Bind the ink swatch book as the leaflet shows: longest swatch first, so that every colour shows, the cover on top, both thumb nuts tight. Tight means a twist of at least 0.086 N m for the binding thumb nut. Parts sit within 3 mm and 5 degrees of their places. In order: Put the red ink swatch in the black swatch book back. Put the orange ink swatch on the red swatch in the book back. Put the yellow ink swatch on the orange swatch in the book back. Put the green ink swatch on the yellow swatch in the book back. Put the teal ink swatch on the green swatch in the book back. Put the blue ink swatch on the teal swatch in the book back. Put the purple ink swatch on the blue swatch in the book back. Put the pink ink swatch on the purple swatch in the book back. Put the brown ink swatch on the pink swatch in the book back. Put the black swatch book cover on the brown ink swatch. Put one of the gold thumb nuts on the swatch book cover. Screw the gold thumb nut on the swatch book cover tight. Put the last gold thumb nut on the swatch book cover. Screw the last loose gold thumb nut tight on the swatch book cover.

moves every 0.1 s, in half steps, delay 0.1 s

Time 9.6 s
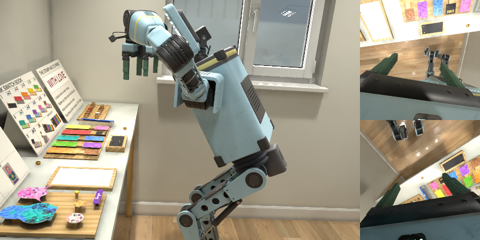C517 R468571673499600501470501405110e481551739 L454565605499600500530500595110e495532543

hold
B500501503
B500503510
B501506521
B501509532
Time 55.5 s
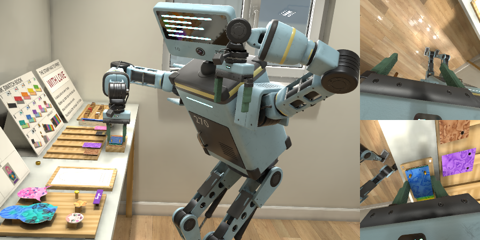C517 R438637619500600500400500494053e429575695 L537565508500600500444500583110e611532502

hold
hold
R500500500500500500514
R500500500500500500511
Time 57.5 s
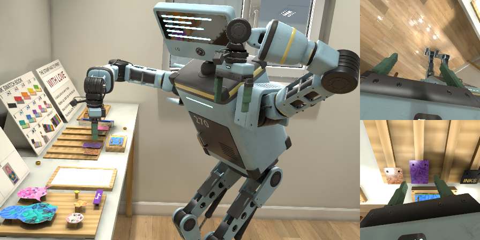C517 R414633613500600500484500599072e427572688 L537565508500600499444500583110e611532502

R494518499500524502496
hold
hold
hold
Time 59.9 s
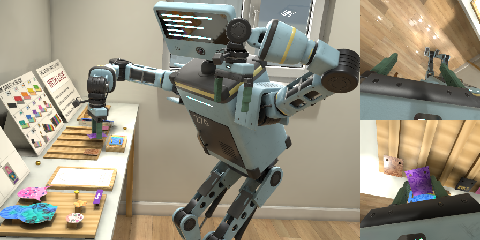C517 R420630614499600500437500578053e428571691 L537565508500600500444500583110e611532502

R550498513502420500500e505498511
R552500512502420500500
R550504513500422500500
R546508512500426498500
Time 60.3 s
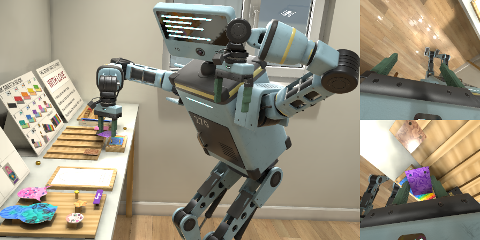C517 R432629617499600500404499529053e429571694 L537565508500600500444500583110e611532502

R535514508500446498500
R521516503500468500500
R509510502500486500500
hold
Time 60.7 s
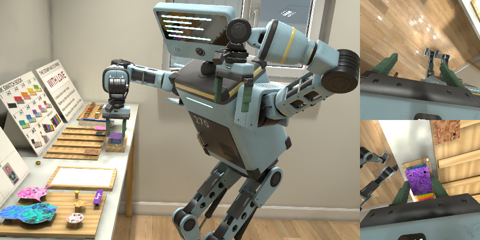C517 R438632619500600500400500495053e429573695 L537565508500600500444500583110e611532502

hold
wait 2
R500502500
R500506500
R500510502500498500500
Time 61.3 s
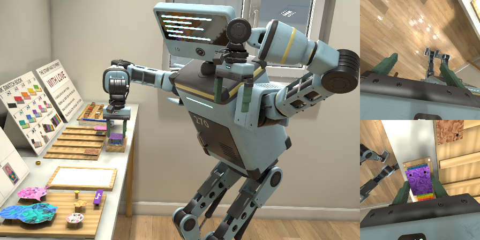C517 R438633619500600500400500494053e429573695 L537565508500600500444500583110e611532502

R500512500
R500510500
R500510500
R500510500e500494498
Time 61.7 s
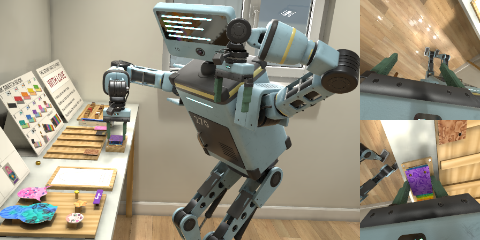C517 R438635619500600500400500493053e429574695 L537565508500600500444500583110e611532502

R500510500e500494500
R500508500e500502500
hold
hold
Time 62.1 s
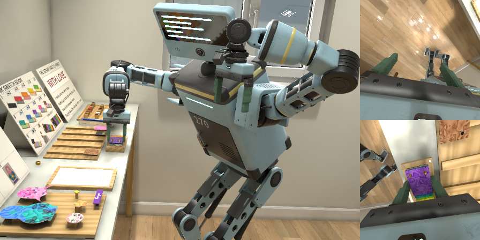C517 R438637619500600500400500493053e429574695 L537565508500600499444500583110e611532502

hold
R500500500500500500514
R500500500500500500511
hold
hold
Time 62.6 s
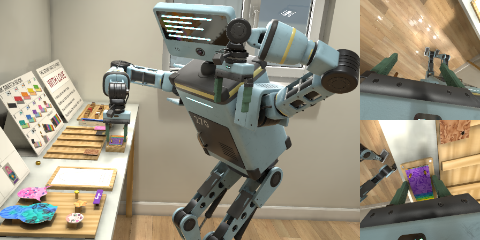C517 R438637619500600500400500493064e429574695 L537565508500600500444500583110e611532502

R500490500
R499472502
R489464523500518500500
R472470558500548500500
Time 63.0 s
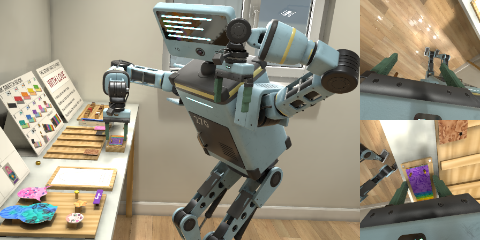C517 R438633619500600500400500494064e430573697 L537565508500600500444500583110e611532502

R460480585500570500500
R455490599500580500500
R452494602502582500504
R451496600502582500500
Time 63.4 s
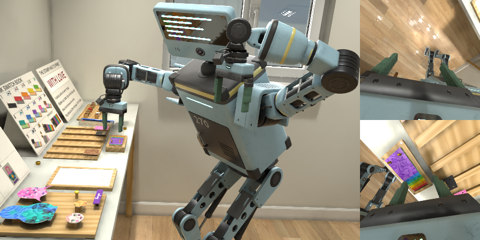C517 R429629638500600499411500545064e440576716 L537565508500600500444500583110e611532502

R454498601500580500500
R454498601500580500500
R455504599502580500500
R456514592502578500500
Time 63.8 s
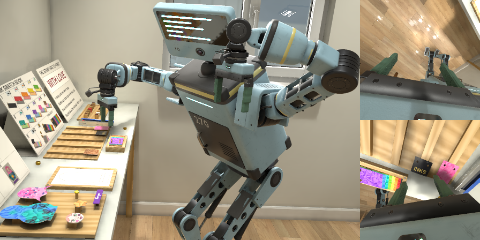C517 R419629659500600499453501588068e453579730 L537565508500600500444500583110e611532502

R464526574500564500503
R481532541500542500500
R493528516502522500495
R497514505502508501500
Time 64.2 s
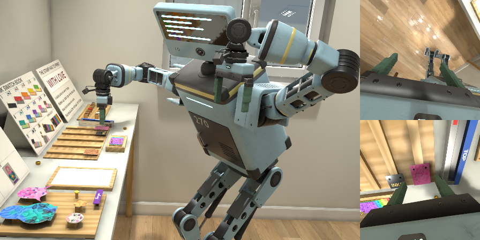C517 R413634672500600499493501600071e458581734 L537565508500600500444500583110e611532502

hold
hold
hold
hold
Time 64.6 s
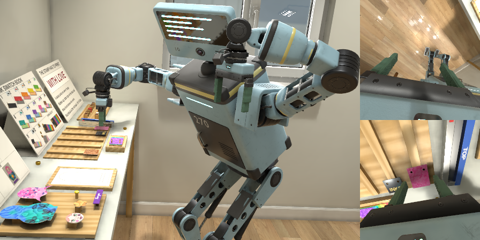C517 R412635672500600500494500600067e459581734 L537565508500600500444500583110e611532502

R501510498
R503520497500500500503
R502528500
R500528500500500500494
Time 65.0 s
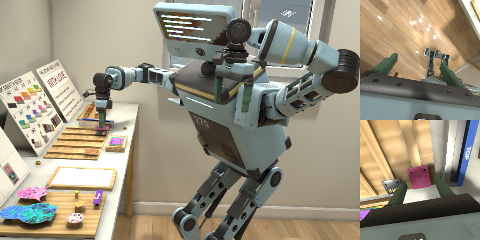C517 R413639672500600500494500600070e458581734 L537565508500600500444500583110e611532502

R500520500
R500508500500500500485
R500502500
hold
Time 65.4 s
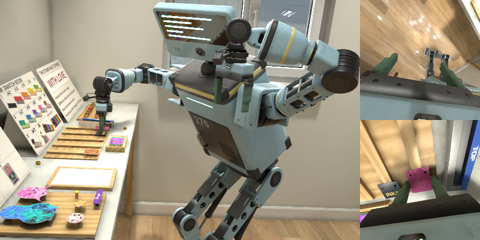C517 R413641672500600500494500600053e458581734 L537565508500600500444500583110e611532502

hold
R500498500
R502484500500498500500
R503464495498492500500
R514448470498466500500
R526442443500438500500
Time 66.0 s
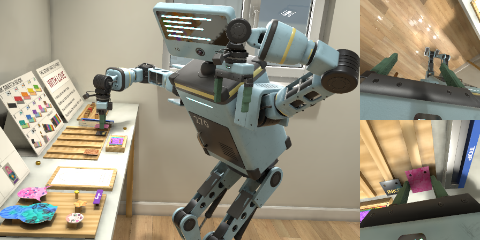C517 R413636671500600500489500599053e458581733 L537565508500600500444500583110e611532502

R537460420502424500500
R544484406502422500500e446482453 Le502500500
R546496399500420498500
R546496397498420500500
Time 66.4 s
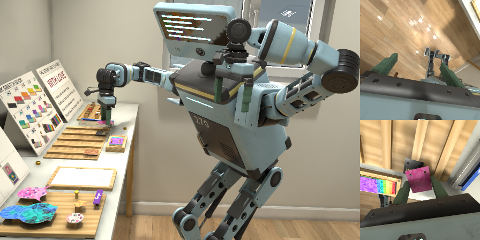C517 R422629653499600501438499578053e447577724 L537565508500600499444500583110e611532502

R550502398500420498500
R548502396500420500500
R547504401498422500500e446482412
R544506408498428500500e453482412
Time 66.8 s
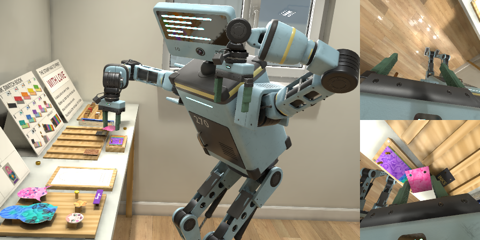C517 R432629632499600501404499529053e434573706 L537565508500600499444500583110e611532502

R531512431500448498500e467488430
R517516459500470498500
R507512484498486500500
hold
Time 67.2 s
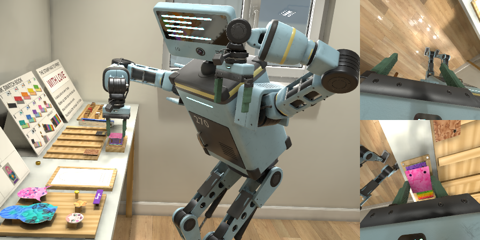C517 R438632619500600500400500495053e429572695 L537565508500600500444500583110e611532502

hold
R500500500
hold
hold
hold
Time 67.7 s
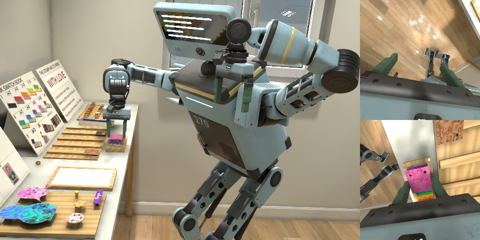C517 R438632619500600500400500494053e429572695 L537565508500600500444500583110e611532502

R500502500
R500506498
R500508498
R500510500
R500510500
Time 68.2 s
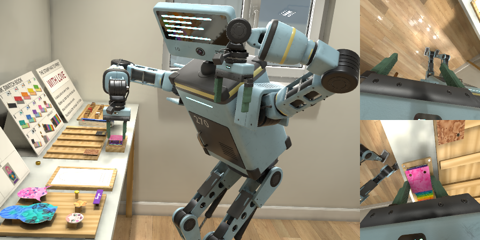C517 R438634619500600500400500494053e429573695 L537565508500600500444500583110e611532502

R500510500
R500508500
R500508500
R500508500
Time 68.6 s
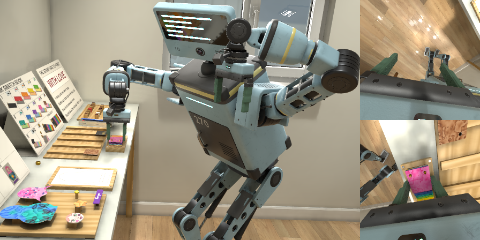C517 R438636619500600500400500494053e429574695 L537565508500600500444500583110e611532502

hold
hold
hold
R500500500500500500514
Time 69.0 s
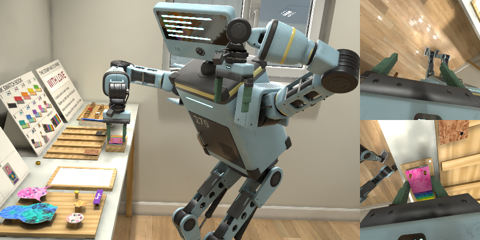C517 R438636619500600500400500494053e429574695 L537565508500600500444500583110e611532502

R500500500500500500511
hold
hold
R500494500
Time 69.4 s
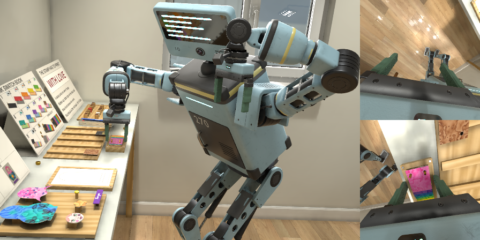C517 R438636619500600500400500494067e429574695 L537565508500600500444500583110e611532502

R498480499
R494468493500512500500
R484470477500540500500
R472478461500564500500
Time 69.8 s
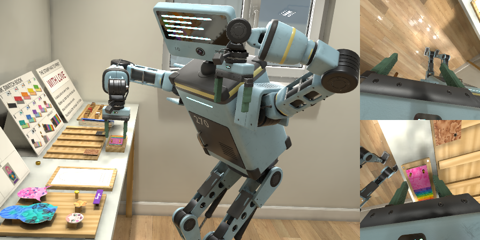C517 R436631616499600500400499508064e428572693 L537565508500600499444500583110e611532502

R467488454501576498500e488484458
R464492453500580498504
R466494452500580500500
R466498450500580502500
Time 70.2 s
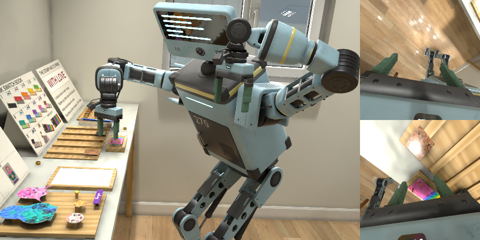C517 R429629606500600500421500561068e426570683 L537565508500600499444500583110e611532502

R464500451500580500500
R464506453500580500500e494496456
R468516458500580500500e495496454
R475524465500572502503
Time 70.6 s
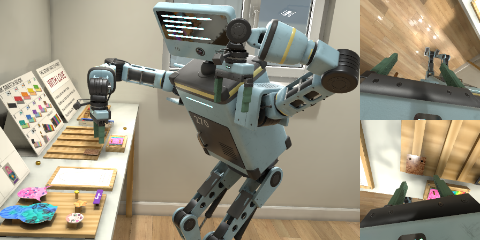C517 R422630596500600500469500595068e424569672 L537565508500600499444500583110e611532502

R485528479500550502500
R494524491498528500496
hold
R500504500500502500500
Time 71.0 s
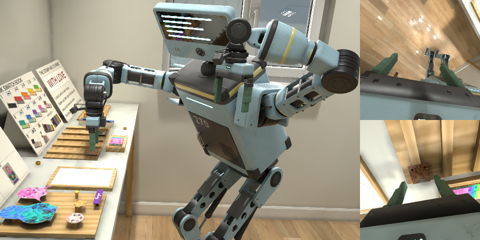C517 R420635593500600500494500600071e424571670 L537565508500600499444500583110e611532502

R500500500500500500506
hold
hold
hold
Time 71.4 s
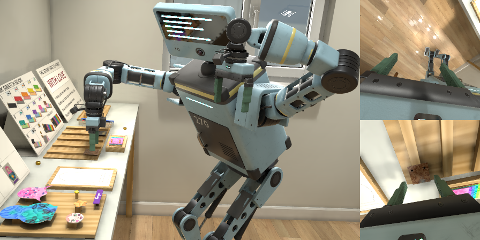C517 R420635593500600500495500600067e424571670 L537565508500600500444500583110e611532502

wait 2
R498510500
R496520501
R496530501500500500503
R498530500500500500497
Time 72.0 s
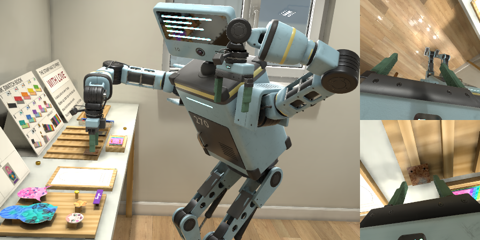C517 R419638593500600500495500600067e424573669 L537565508500600500444500583110e611532502

R500520500
R500508500500500500479
R500502500
hold
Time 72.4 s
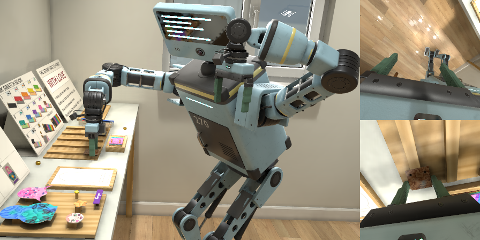C517 R419641593500600500494500600054e423574669 L537565508500600500444500583110e611532502

hold
R500498500
R500484500500498500500
R500468502500490500500
R507456511500466500500
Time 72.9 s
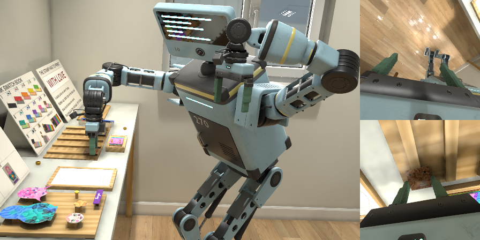C517 R419638593500600500491500600053e424573670 L537565508500600500444500583110e611532502

R515454519500440500500e504476524
R524462531500426500500
R532474542500420500500
R536486549500420500500
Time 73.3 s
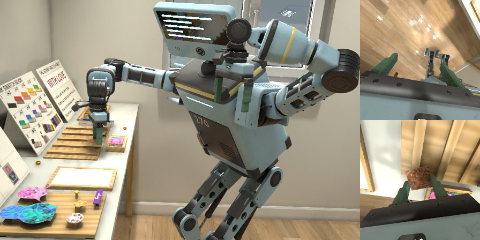C517 R424630600500600500444500583053e425570677 L537565508500600500444500583110e611532502

R539494551500420500500
R539498551500420500500e512498551
R539500551500420500500
R538504549500422500500
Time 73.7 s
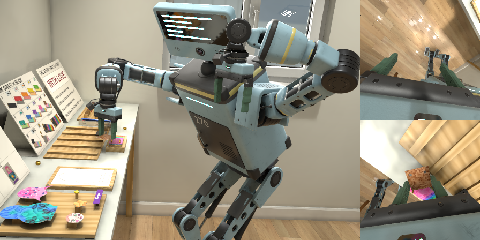C517 R432629611500600499407500537053e427570688 L537565508500600500444500583110e611532502

R535510545502426500500
R524514533502446500500
R515514521500468500500
R506510509500486500500
